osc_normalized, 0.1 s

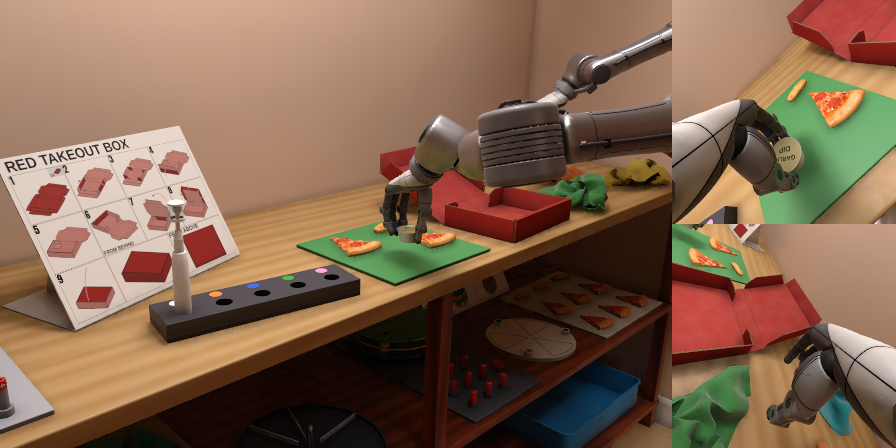R 584 -405 1034, 0 0 -100, 84 54 0, 46, tips 12 8 133, 16 94 135, 7 47 80, -11 43 71. L 624 246 951, 1 0 -100, -91 42 -1, 43, tips 14 -20 134, 25 -79 136, 6 -79 135, -11 -74 132. Base. Camera 24 1378 1360, 54 -79 -30, -82 -57 0

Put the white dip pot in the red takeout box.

[0.000, 0.000, 0.000, 0.000, 0.000, 0.000, 0.12, 0.000, 0.000, 0.000, 0.000, 0.000, 0.000, 0.000, 0.000, 0.000, 0.000, 0.000, 0.000, -0.003, -0.098, 0.058, 0.000, 0.000, 0.000, 0.46, 0.000, 0.000, 0.000, 0.000, 0.000, 0.000, 0.000, 0.000, 0.000, 0.000, 0.000, 0.000, 0.000, 0.000, 0.000]
